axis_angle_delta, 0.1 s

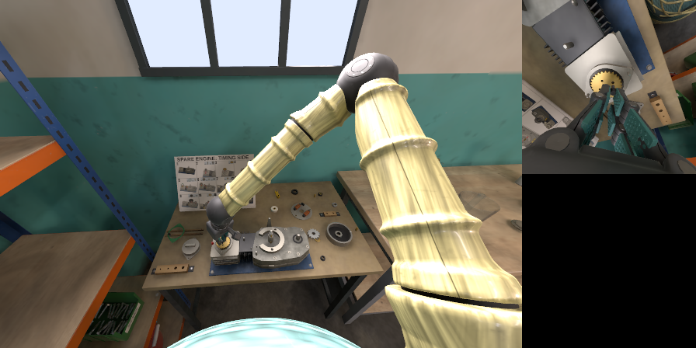R 546 132 947, 23 19 -95, -64 77 0, 9. Camera 136 -5 1576, 79 -6 -61, -7 -100 0

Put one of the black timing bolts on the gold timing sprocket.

position: -0.1 0.4 -0.2; rotation: 0.84 -0.54 0.01 1.0; gripper: 0.7
